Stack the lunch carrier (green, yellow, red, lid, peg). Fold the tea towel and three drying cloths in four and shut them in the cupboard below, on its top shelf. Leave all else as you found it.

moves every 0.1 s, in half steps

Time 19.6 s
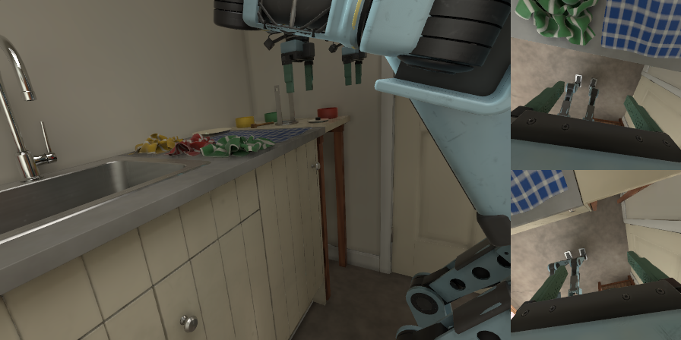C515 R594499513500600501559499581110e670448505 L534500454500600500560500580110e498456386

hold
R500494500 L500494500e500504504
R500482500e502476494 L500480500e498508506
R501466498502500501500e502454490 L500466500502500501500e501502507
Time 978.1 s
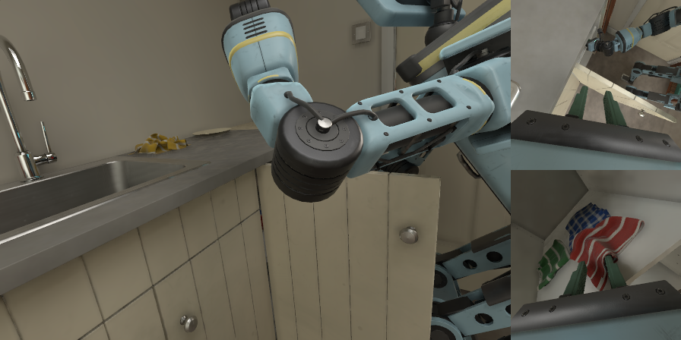C515 R514627504433543561575539554035e623580485 L512515410518588543593499463030e515518330

R499504497520492474500
R500506496519492476500e482490501
R502504496516494478500
R500502500511496485500
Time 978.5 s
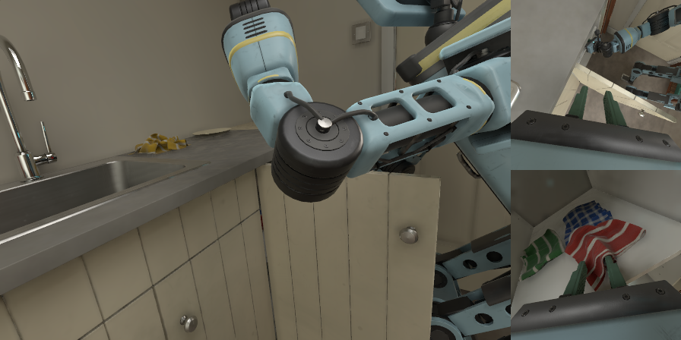C515 R514627503438546563576518562035e620578485 L512515410518588543593499463030e515518330

R499502497506498492500
hold
hold
hold
R502500501501500498500
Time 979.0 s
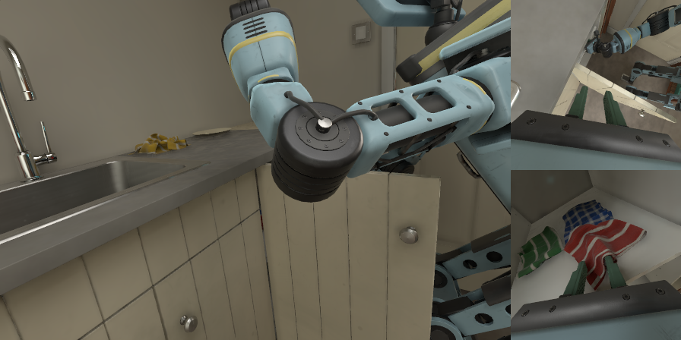C515 R514628503439547564577515562035e619578485 L512515410518588543593499463030e515518330

R501500503500502496500
R498500504499508493500
R498500504499512491503
R498500504501512487500
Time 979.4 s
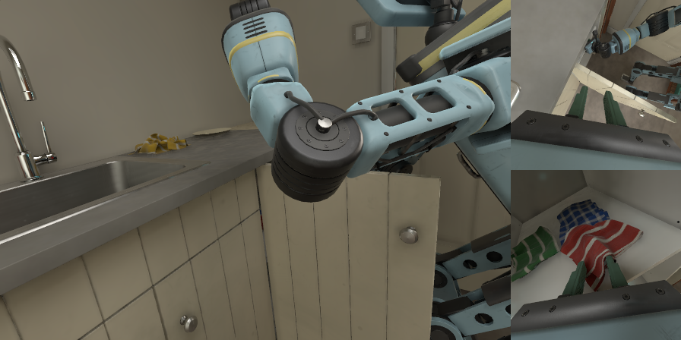C515 R514628504444550566580512558037e617576483 L512515410518588543593499463030e515518330

R498502504504512484500
R501502503508508482500
R501502503511506479500
R500504504511504479500
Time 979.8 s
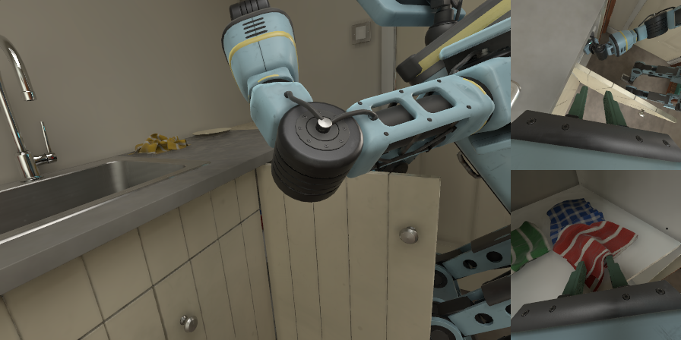C515 R514628504457553573585495553038e610573478 L512515410518588543593499463030e515518330

R497502501510500481503
R499504502508500486500
R499502502505500493500
R500500500501500498497
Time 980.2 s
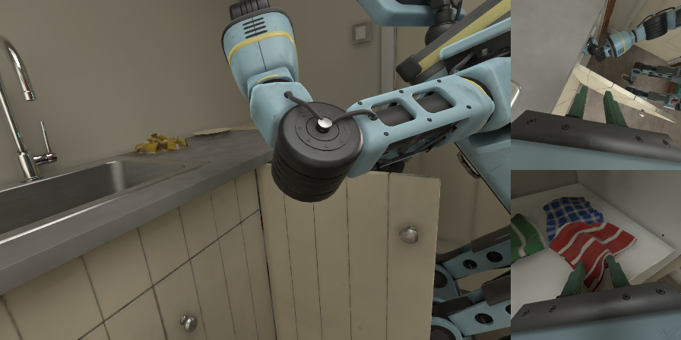C515 R514629504462553576584485552040e605570475 L512515410518588543593499463030e515518330

hold
R500500500500500500500
hold
R500500500
hold
R500502500500500500503
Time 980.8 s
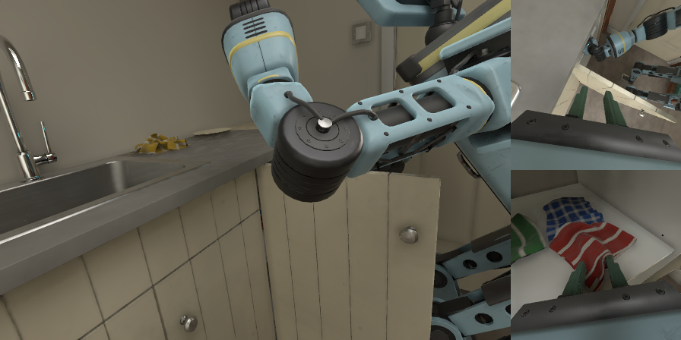C515 R514629504462553576584485552038e605570475 L512515410518588543593499463030e515518330

hold
hold
R500500500500500500497
R500502500
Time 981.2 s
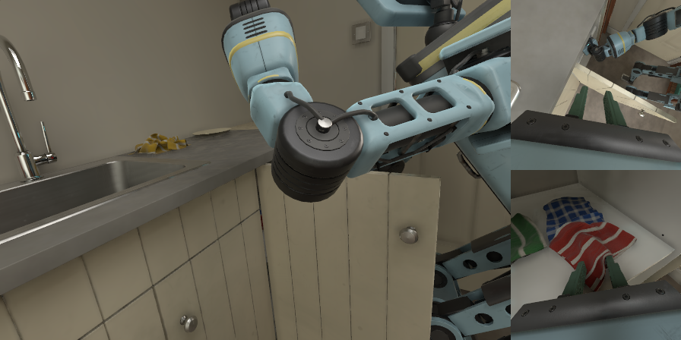C515 R514629504462553576584485552038e605570475 L512515410518588543593499463030e515518330

R500504500
R500506500
R500508500
R502510501
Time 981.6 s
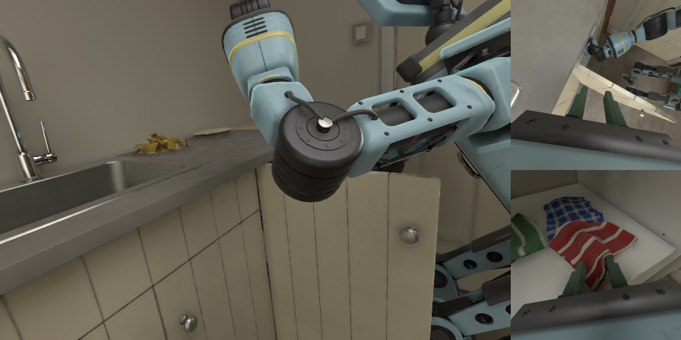C515 R514630504461552576584486552037e604569474 L512515409518588543593500463030e515518330

R502510501501500498503
R502508501
hold
hold
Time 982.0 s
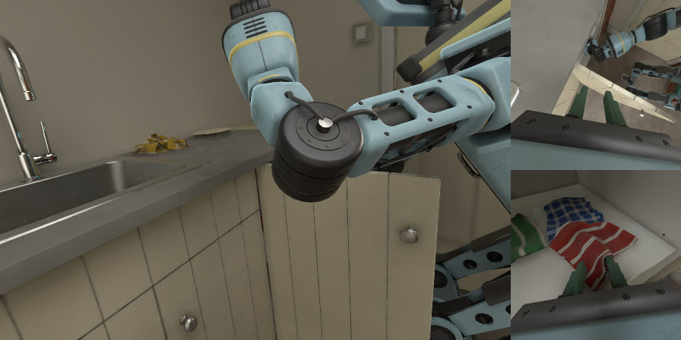C515 R514630504461552577584485552039e604569474 L512515409518588543593500463030e515518330

hold
hold
hold
R502506501499496497497
R501506503499490497500
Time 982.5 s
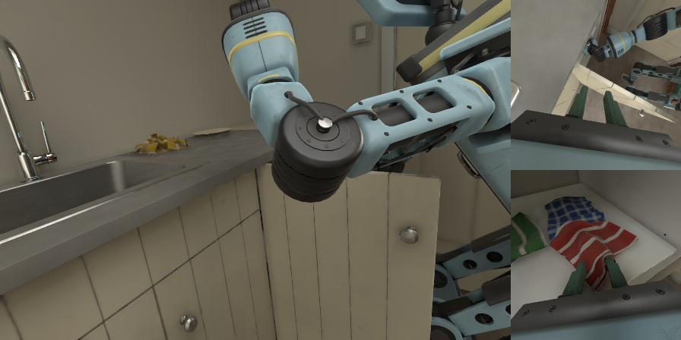C515 R514630504460552575583485554037e605569474 L512515409518588543593499463030e515518330

R500506504499484497500
R500508504499482497500
R500508504499482497500
R500508504499482497500
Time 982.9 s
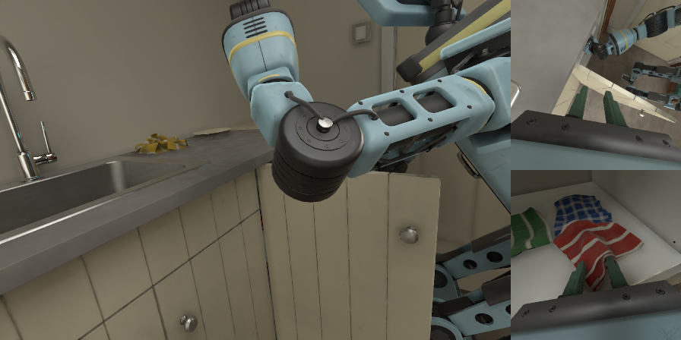C515 R513630505450552569575485565037e610573480 L512515409518588543593500463030e515518330

R500508504501482498500
R500508504501482498500
R500510504499482497500
R500510504499482497500
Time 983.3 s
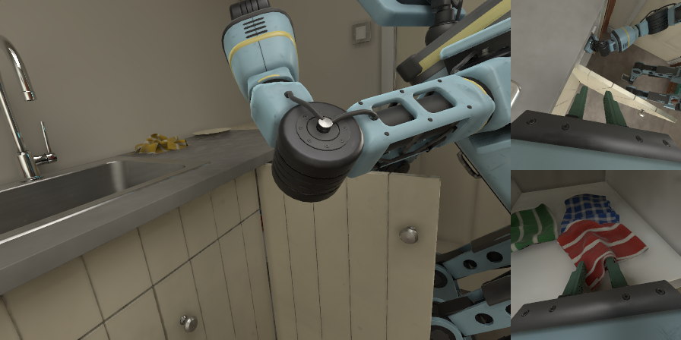C515 R512630505441552562566485574037e615575485 L512515409518588543593500463030e515518330

R502508505499482497503
R502508505499482497500
R500510504501482498500
R500510504501482498500
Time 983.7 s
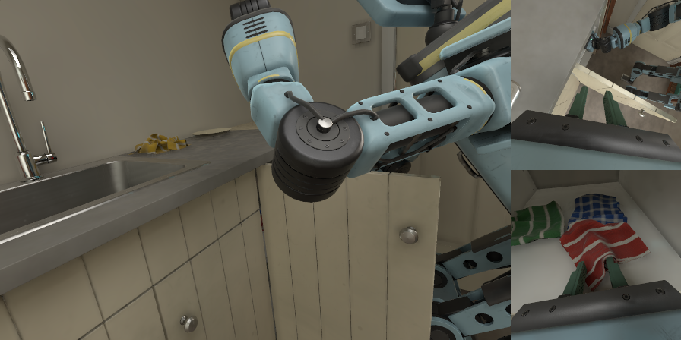C515 R512630506433551554555485582037e619576490 L512515409518588543593500463030e515518330

R502508505499482497504
R500510504499482497500
R501510503499488497500
hold
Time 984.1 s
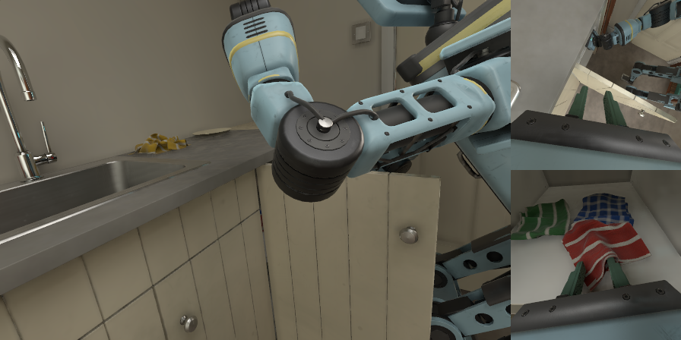C515 R512630507428552546546486587041e622576495 L512515409518588543593500463030e515518330

R501508503502498496500
hold
hold
R504508500499502497497
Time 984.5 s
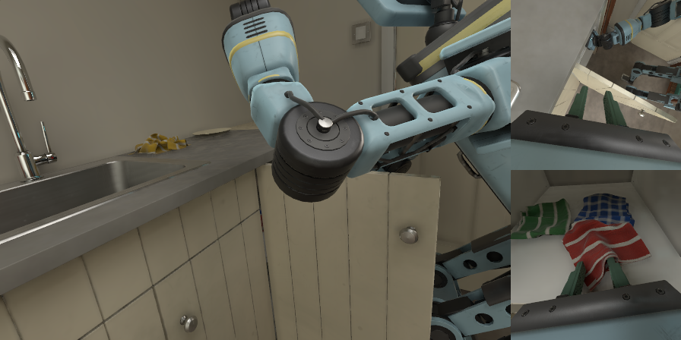C515 R511629507428552546546485588041e622576495 L512515409518588543593500463030e515518330

R507508499499508497500
R508508497501512498500
R508508497501514498500
R509508495501514498500
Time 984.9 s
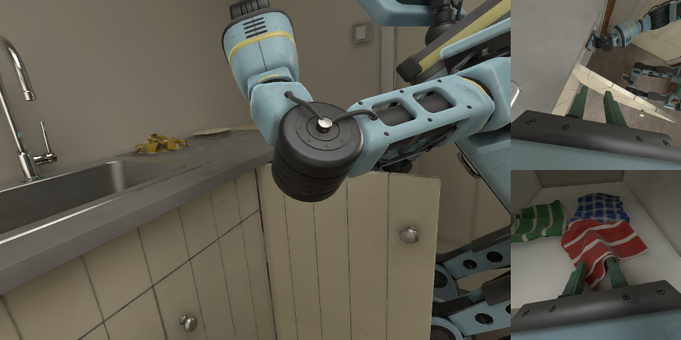C515 R513630506432552552553486583037e622576492 L512515409518588543593500463030e515518330

R509510495501514498500
R509510495499514497500
R509510493500514496500
R509508493500516496500
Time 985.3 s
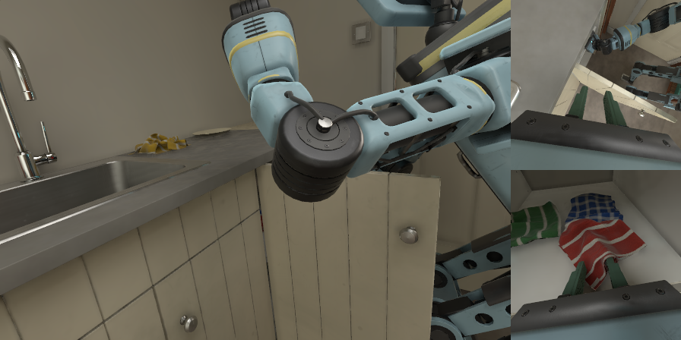C515 R514630505438552559562485577037e620577488 L512515410518588543593500463030e515518330

R509510493499516497500
R509510495499514497500
R509508495499514497500
R509508495499514497500
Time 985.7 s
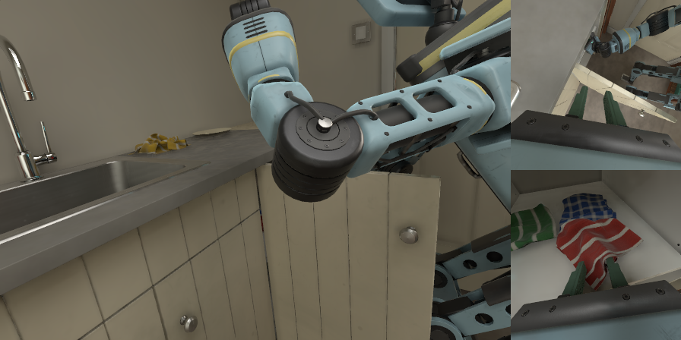C515 R515630504444552565569486571037e617577484 L512515410518588543593500463030e515518330

R509508495499514497500
R509508495499516497500
R509508495499516497500
R509508495499514497500
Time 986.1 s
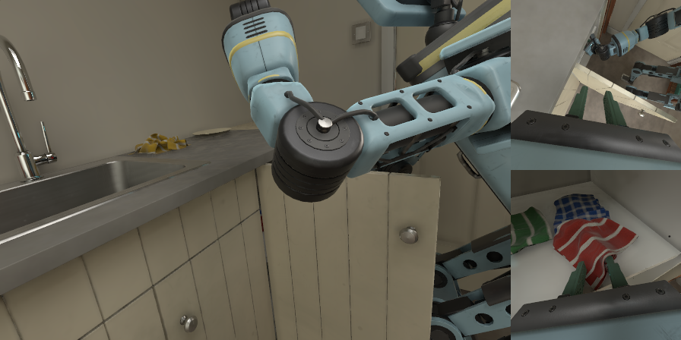C515 R516630503452552571577487562038e614576479 L512515409518588543593500463030e515518330

R509508495499514497500
R509508495499512497500
hold
hold
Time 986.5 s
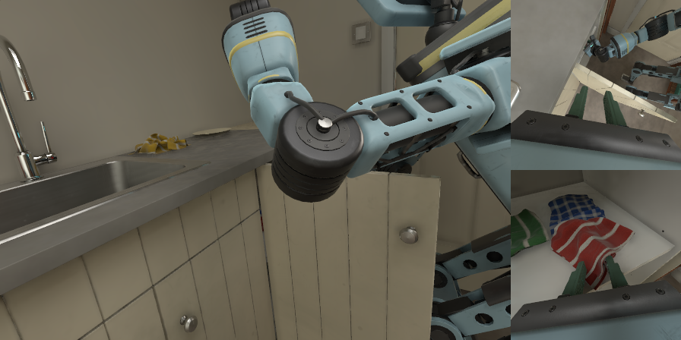C515 R517630502456552573581487557038e612575476 L512515409518588543593500463030e515518330

R504508502
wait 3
R506506501
R508504497
R510502496
R512500492
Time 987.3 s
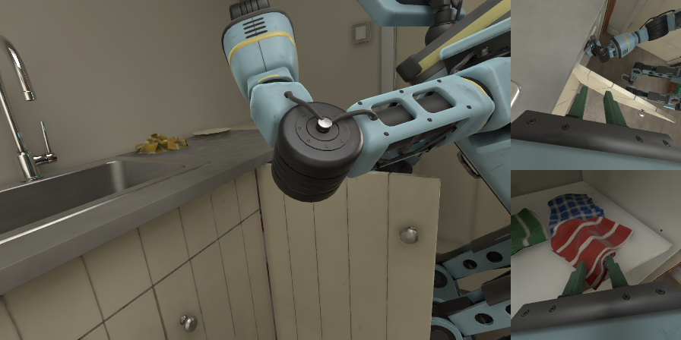C515 R518630501457552573581487557038e613576476 L512515410518588543593499463030e515518330

R514500488
R513498486
R513496486
R513494486500498500500
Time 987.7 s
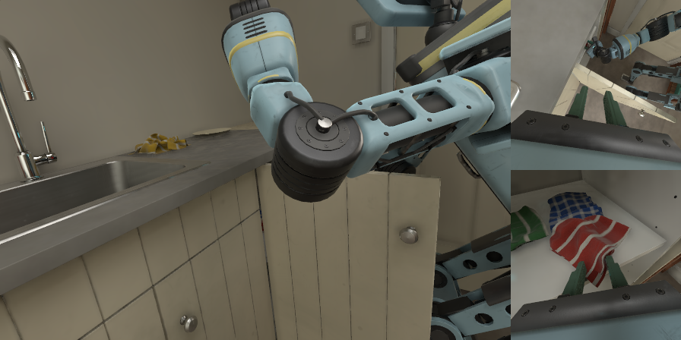C515 R521629498457553573581486557038e616578476 L512515410518588543593499463030e515518330

R512490488496496498495
R508486492491492496497
R503482497486488496496
R500476500484486496500
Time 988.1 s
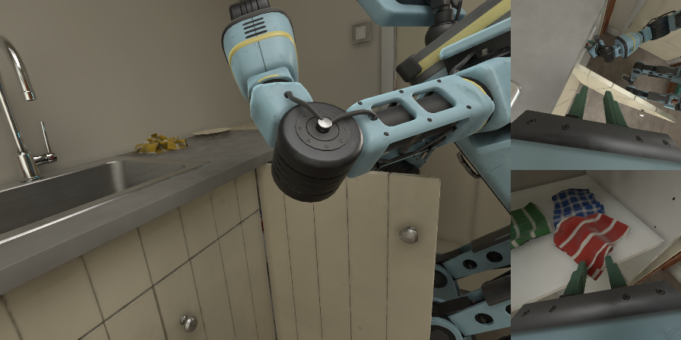C515 R523627497455557569578488562034e621580480 L512515410518588543593499463030e515518330

R500474500483484495495
R501474498481482494500
R500474500481482494496
R500474500483484495500
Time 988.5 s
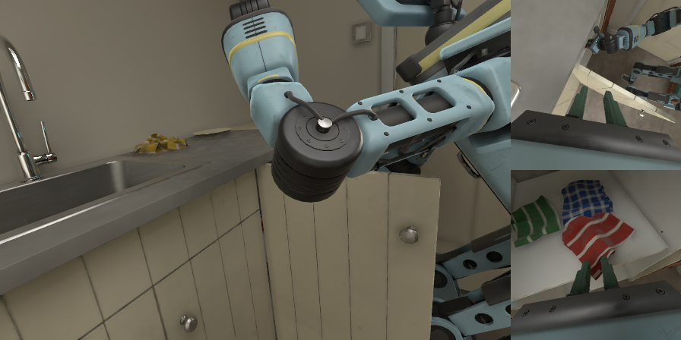C515 R523620496449568552568495574020e626580486 L512515410518588543593499463030e515518330

R500478500484486496500
R500486500491490496500
R500492500494496498500
hold
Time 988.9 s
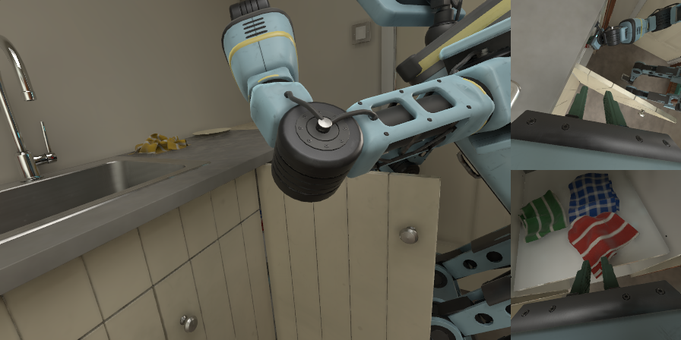C515 R523617496447574542562499579020e627580490 L512515410518588543593499463030e515518330

hold
R500500500
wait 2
R497502501500496500500
R493504501500492500497
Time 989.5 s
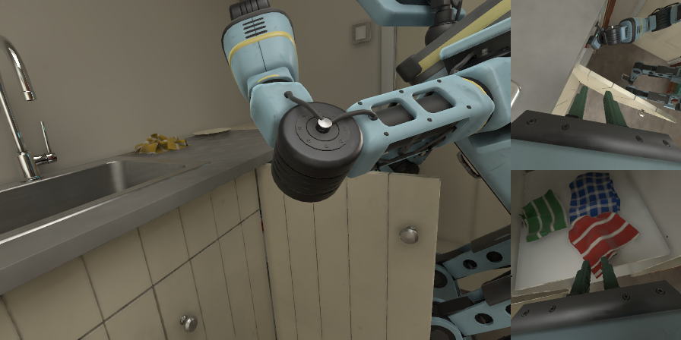C515 R522617497447574541560499580020e627580491 L512515410518588543593499463030e515518330

R486510507501486503500e498492519
R479516508501480503500
R473520512501474503500
R471522512499470502496
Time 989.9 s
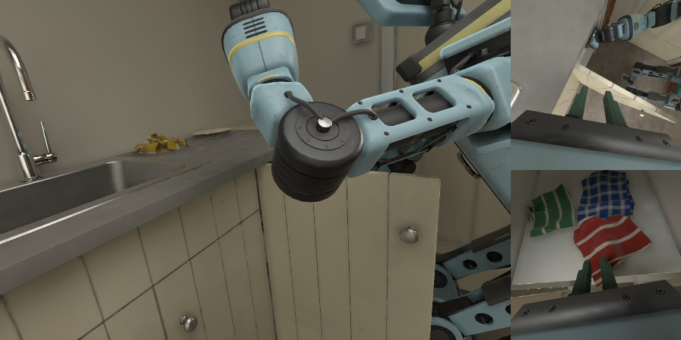C515 R518620498440573534549499587017e627578495 L512515410518588543593499463030e515518330

R474520511501472503500
R478520510501476503500
R487522505502482501500
R492522503502490501500
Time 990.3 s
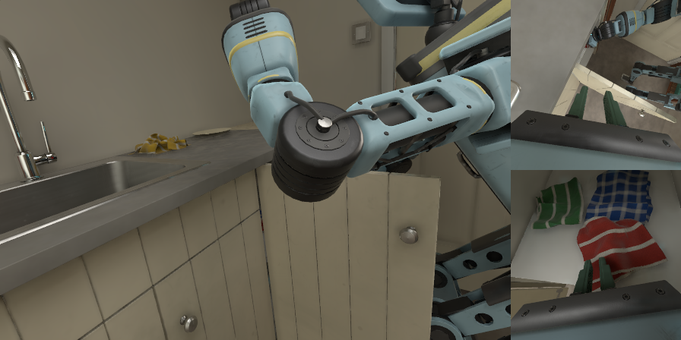C515 R513625500434572523532499595013e625575499 L512515410518588543593499463030e515518330

R497522501503496499500
R500520500
R501518498503500499500
R500516500
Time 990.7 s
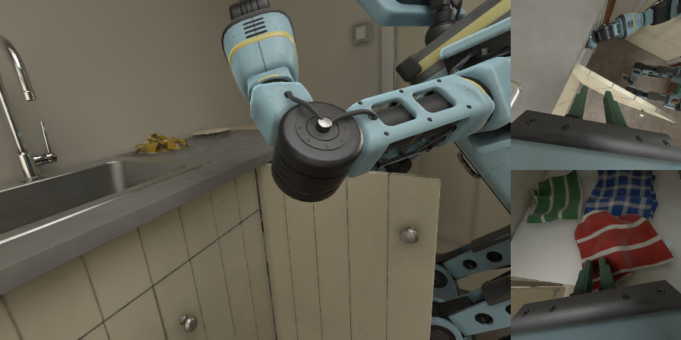C515 R513629500434572524531497595013e624575497 L512515410518588543593499463030e515518330

R500512500
R502508501
R502508501
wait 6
R502510501
hold
R502508501501500498505
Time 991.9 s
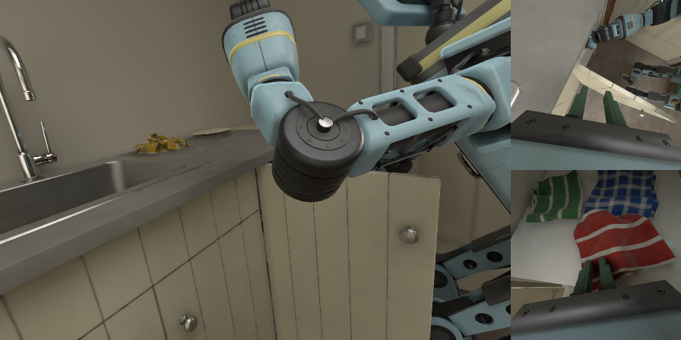C515 R513630500434571524531496595013e624576497 L512515409518588543593500463030e515518330

R503508503
R504508506498502499506
R505508509
R505508509496500498506
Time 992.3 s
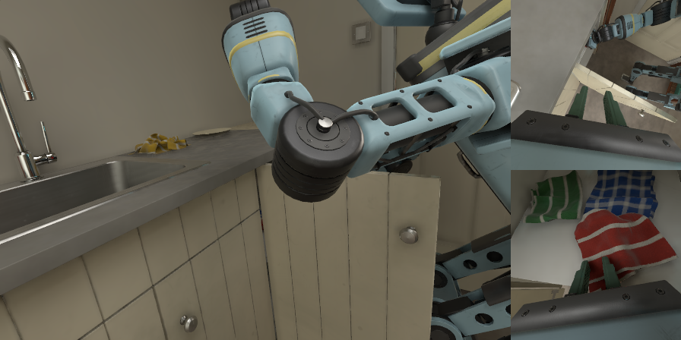C515 R513630501434571524531496595024e624576497 L512515409518588543593500463030e515518330

R505508509
R507508509498502499506
R505510509
R505510509499500497506
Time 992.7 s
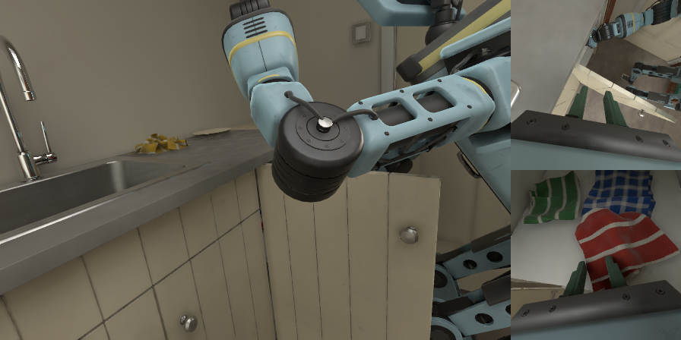C515 R513630502433571524531497595035e625576498 L512515409518588543593500463030e515518330

R505508509
R505508509498502499506
R505510509498502499500
R505510509498500499506
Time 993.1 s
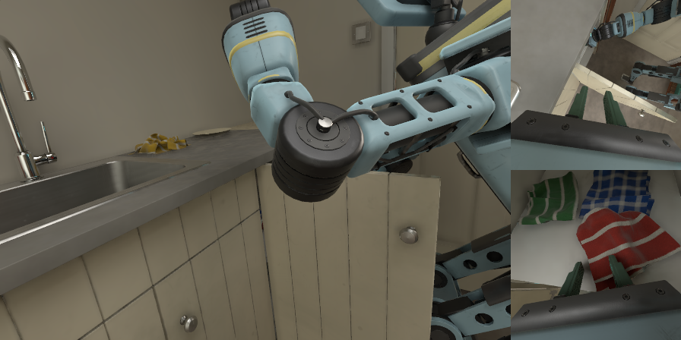C515 R514630503433571524531497595047e625576498 L512515409518588543593500463030e515518330

R507510509
R507510509497500497506
R507510509
R505510509
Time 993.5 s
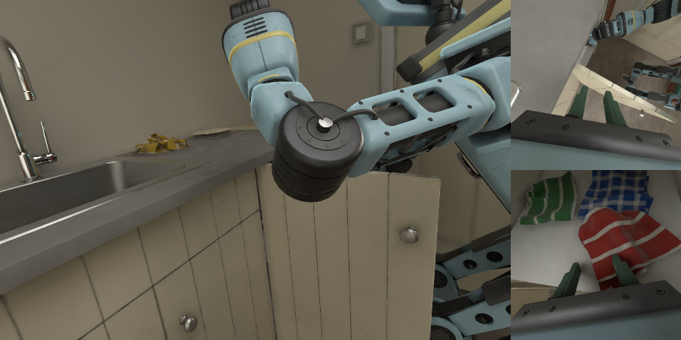C515 R514630505433571523530497595058e626575500 L512515409518588543593500463030e515518330

R504510506498502499500
R505510504
hold
hold
hold
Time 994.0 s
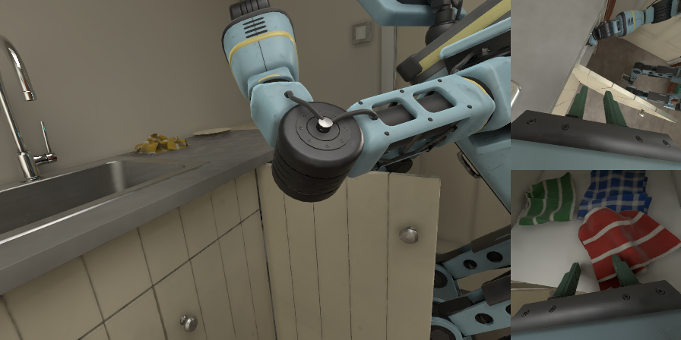C515 R514630505433571523531498595058e626575500 L512515409518588543593500463030e515518330

R506508502492502499500
R504506502487502501500
R504508502486500503500
R504508502486500503494
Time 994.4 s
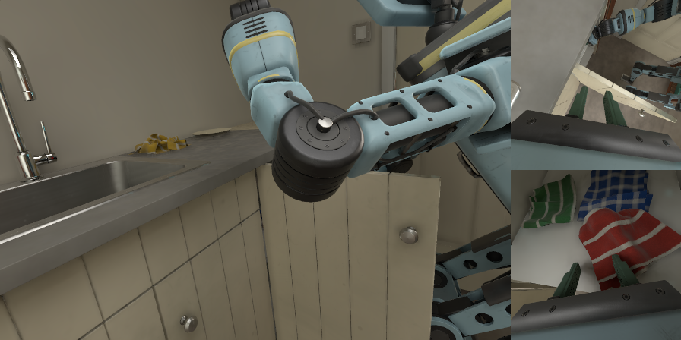C515 R514629505431570518531505595058e627575501 L512515409518588543593500463030e515518330

R503510499488502502500
R502510496492502499487
R503510493494500498500
R501510492494500498481
